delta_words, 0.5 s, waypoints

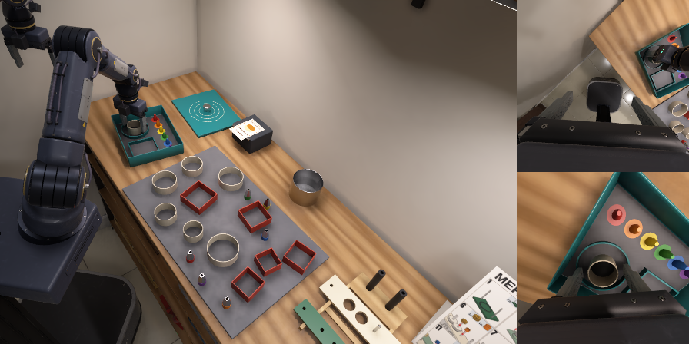R -376 899 1022, 0 100 0, 93 0 -36, 74. L -614 637 962, 0 100 0, 99 0 -11, 110. Base. Camera 1791, 9 73 68, 99 -12 0

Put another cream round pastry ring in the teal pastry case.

R right 4 up 46 near 6 tipaway 0 L right 0 tipaway 0 B500500500
